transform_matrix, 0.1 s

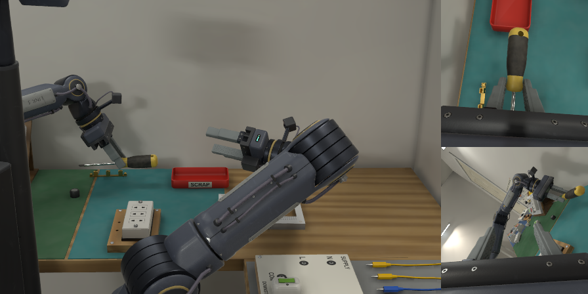R 493 -149 211, 5 99 9, 64 4 -77, 62. L 635 158 70, 20 -49 -85, -94 -35 -2, 26. Base. Camera -839 -609 726, 89 30 -35, 32 -95 0
right matrix: 0.769 0.637 0.052 0.493 -0.096 0.036 0.995 -0.149 0.632 -0.770 0.089 0.211; gripper: 0.062
left matrix: 0.287 -0.937 0.198 0.635 -0.800 -0.348 -0.488 0.158 0.526 -0.018 -0.850 0.070; gripper: 0.026
base: 0.000 0.000 0.000

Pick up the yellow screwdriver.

right matrix: 0.769 0.637 0.052 0.493 -0.096 0.035 0.995 -0.149 0.632 -0.770 0.089 0.211
left matrix: 0.229 -0.946 0.228 0.617 -0.819 -0.314 -0.481 0.139 0.527 -0.077 -0.847 0.108; gripper: 0.000
